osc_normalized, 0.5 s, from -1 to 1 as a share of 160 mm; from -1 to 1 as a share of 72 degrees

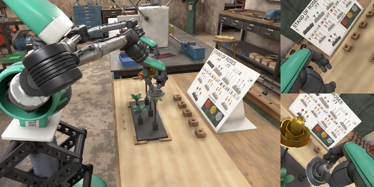R 498 -108 242, 0 0 -100, 97 23 0, 13, tips 13 33 124, 26 61 125, 5 61 124, -10 43 56, -22 42 51. L 550 319 216, 0 0 -100, -91 41 0, 30, tips 15 -24 124, 23 -69 125, 6 -69 125, -10 -40 66, -21 -39 60. Base. Camera 360 -895 598, 9 89 -44, 99 -12 -4

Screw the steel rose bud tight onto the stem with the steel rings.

[0.005, -0.002, 0.001, 0.004, -0.002, -0.493, 0.99, 0.000, 0.000, 0.000, 0.000, 0.000, 0.000, 0.000, 0.000, 0.000, 0.000, 0.000, 0.000, 0.000, 0.000, 0.000, 0.000, 0.000, 0.000, 0.000, 0.000, 0.000, 0.36, 0.000, 0.000, 0.000, 0.000, 0.000, 0.000, 0.000, 0.000, 0.000, 0.000, 0.000, 0.000, 0.000, 0.000, 0.000, 0.000, 0.000, 0.000]
